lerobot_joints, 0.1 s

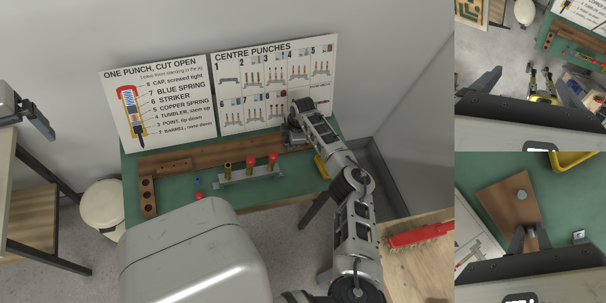R joints 63 35 -64 39 71 -79 -77, 562 -387 22, 1 3 -100, -98 22 0, 25. L joints 145 23 -129 50 -45 113 -161, 472 254 540, 0 0 -100, 0 -100 0, 110. Torso joints 467. Base. Camera 102 -10 1024, 44 -14 -89, -31 -95 0
{"right_j1.pos": 63.0, "right_j2.pos": 35.1, "right_j3.pos": -64.2, "right_j4.pos": 39.0, "right_j5.pos": 70.7, "right_j6.pos": -78.5, "right_j7.pos": -76.7, "right_grip.pos": 23, "left_j1.pos": 144.7, "left_j2.pos": 23.0, "left_j3.pos": -129.2, "left_j4.pos": 50.0, "left_j5.pos": -44.9, "left_j6.pos": 113.1, "left_j7.pos": -161.2, "left_grip.pos": 100, "t1.pos": 467.4, "forward.pos": 0.0, "left.pos": 0.0, "turn_left.pos": 0.0}

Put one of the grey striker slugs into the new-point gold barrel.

{"right_j1.pos": 62.9, "right_j2.pos": 35.2, "right_j3.pos": -64.2, "right_j4.pos": 39.1, "right_j5.pos": 70.8, "right_j6.pos": -78.6, "right_j7.pos": -76.6, "right_grip.pos": 7, "left_j1.pos": 144.7, "left_j2.pos": 23.0, "left_j3.pos": -129.2, "left_j4.pos": 49.9, "left_j5.pos": -44.9, "left_j6.pos": 113.1, "left_j7.pos": -161.2, "left_grip.pos": 100, "t1.pos": 467.4, "forward.pos": 0.1, "left.pos": 0.0, "turn_left.pos": 0.0}
